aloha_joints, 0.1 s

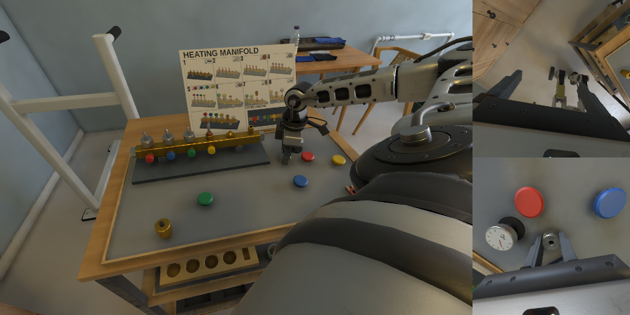R joints 51 96 -76 100 -91 65 -27, 306 -515 824, 0 0 -100, -54 84 0, 31. L joints -25 125 38 115 122 -83 43, 364 275 1073, 0 0 -100, 0 -100 0, 110. Torso joints 391. Base. Head -47 43. Camera 97 -60 1269, 50 -53 -69, -73 -69 0
[-0.436, 2.189, 0.666, 2.015, 2.131, -1.456, 0.746, 1.00, 0.897, 1.671, -1.334, 1.754, -1.584, 1.130, -0.474, 0.28, 0.391, 0.000, 0.000, 0.000, -0.814, 0.756]

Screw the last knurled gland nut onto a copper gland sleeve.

[-0.435, 2.187, 0.665, 2.016, 2.130, -1.457, 0.745, 1.00, 0.916, 1.690, -1.289, 1.782, -1.572, 1.193, -0.718, 0.23, 0.391, 0.000, 0.000, 0.000, -0.814, 0.756]
